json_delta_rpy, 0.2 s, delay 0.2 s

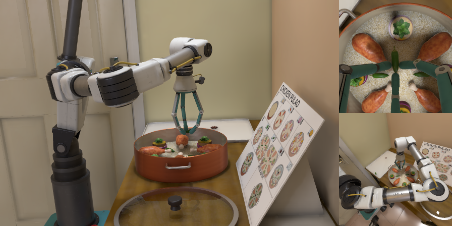R 515 -192 110, -1 1 -100, 23 -97 -1, 16, tips 0 -15 199, 13 7 199, -12 7 199. Base. Camera 563 -1601 549, -7 96 -25, 100 6 -7

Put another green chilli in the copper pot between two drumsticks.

{"arm": {"position": {"x": -0.5, "y": -0.4, "z": -2.7}, "grip": 0.08}}
